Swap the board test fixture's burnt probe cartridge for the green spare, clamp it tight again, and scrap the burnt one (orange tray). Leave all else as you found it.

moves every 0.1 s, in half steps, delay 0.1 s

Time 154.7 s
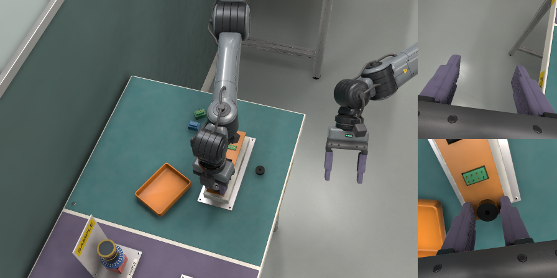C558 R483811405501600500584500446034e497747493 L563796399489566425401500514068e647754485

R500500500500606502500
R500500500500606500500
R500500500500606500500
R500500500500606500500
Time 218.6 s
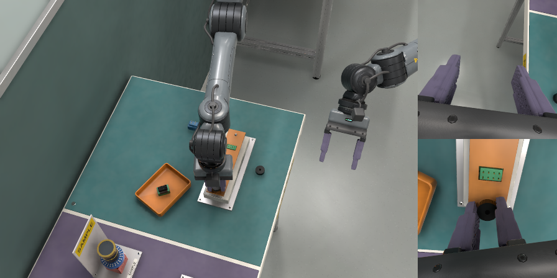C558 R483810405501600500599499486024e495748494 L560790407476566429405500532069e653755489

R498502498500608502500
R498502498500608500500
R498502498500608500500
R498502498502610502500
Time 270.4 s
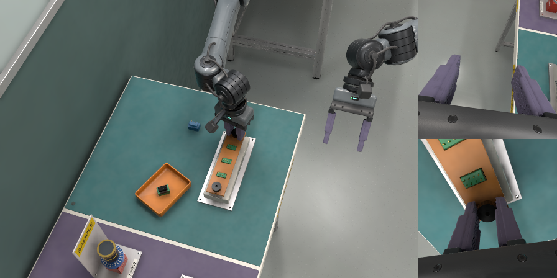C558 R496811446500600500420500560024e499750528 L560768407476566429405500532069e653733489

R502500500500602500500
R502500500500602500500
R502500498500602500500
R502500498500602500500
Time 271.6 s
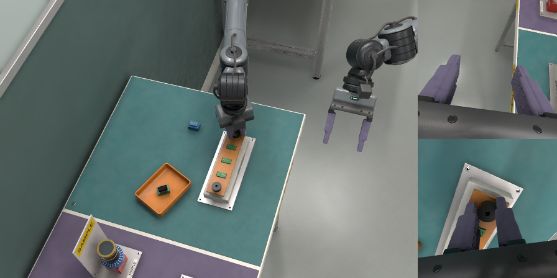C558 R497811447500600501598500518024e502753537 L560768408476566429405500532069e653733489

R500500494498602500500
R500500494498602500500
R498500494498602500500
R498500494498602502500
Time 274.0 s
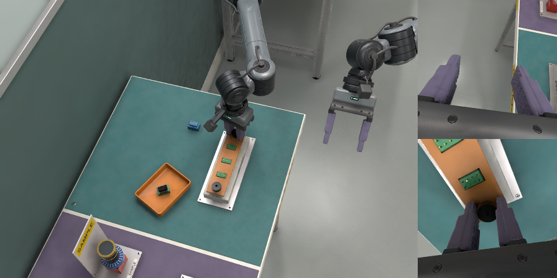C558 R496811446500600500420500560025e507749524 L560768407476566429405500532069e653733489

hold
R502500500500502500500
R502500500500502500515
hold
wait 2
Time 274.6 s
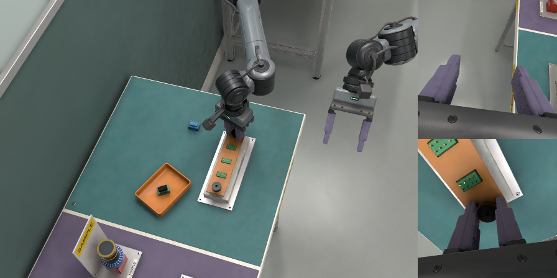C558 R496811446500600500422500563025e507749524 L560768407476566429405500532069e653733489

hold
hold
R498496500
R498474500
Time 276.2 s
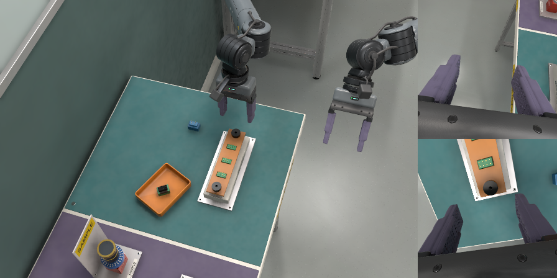C558 R499792450500597478406507534070e495754544 L560768407476566429405500532069e653733489

R509458519471460514500
R509460517471462518500
R509460517471464518500
R505466514475472516500
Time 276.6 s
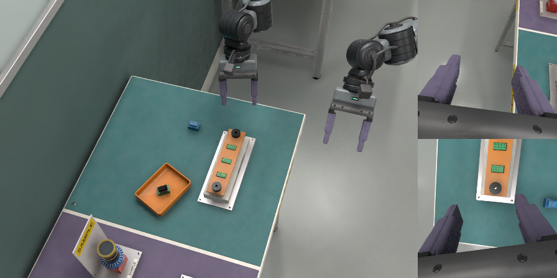C558 R500782454499590456400500502070e505755560 L560768407476566429405500532069e653733489

R505474512483480513500
R502484506489488509500
hold
hold
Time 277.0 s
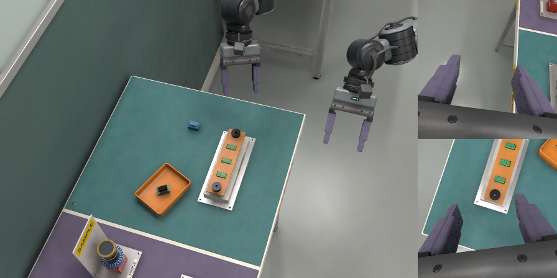C558 R501776457499583444402489486070e521753570 L560768407476566429405500532069e653733489

hold
hold
hold
hold
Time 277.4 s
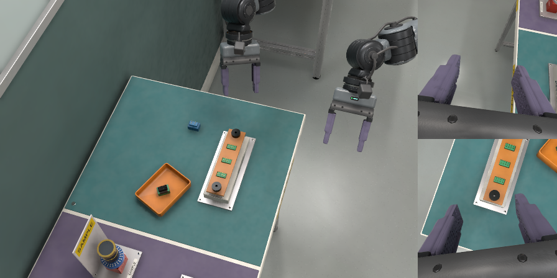C558 R501776457499583444402489486070e522753570 L560768407476566429405500532069e653733489

hold
hold
hold
hold
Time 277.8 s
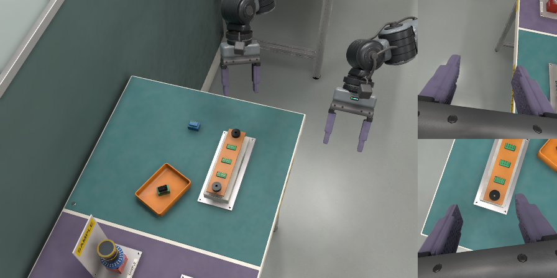C558 R501776457499583444402489486070e522753570 L560768407476566429405500532069e653733489

done
